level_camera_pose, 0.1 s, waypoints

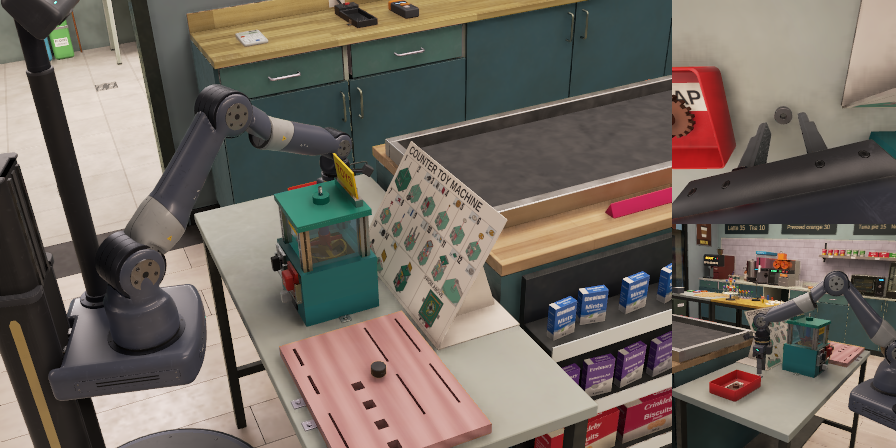R -61 987 1716, -1 100 -1, 61 0 -80, 40. Base. Camera 1805, -4 50 87, 100 7 0
R485747679499600499561500420040 B500500500

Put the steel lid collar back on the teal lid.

R485749679500600500561500420040 B500500501
